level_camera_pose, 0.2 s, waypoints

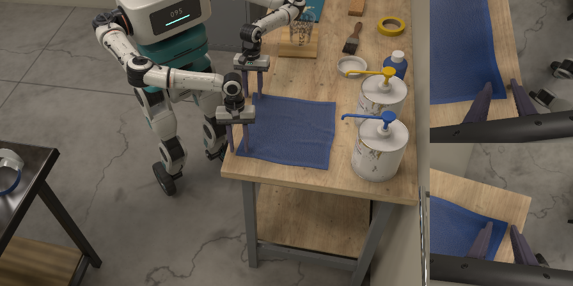R -32 1219 973, 2 97 -25, -99 5 10, 40. L 32 1220 1238, 0 98 -21, -96 5 27, 42. Camera 2144, -8 77 63, 100 10 0
R492805493502597475401505510040 L508805560500598479404505527042

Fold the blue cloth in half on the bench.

R492805493503597475401505510040 L508806560500598479404506527039
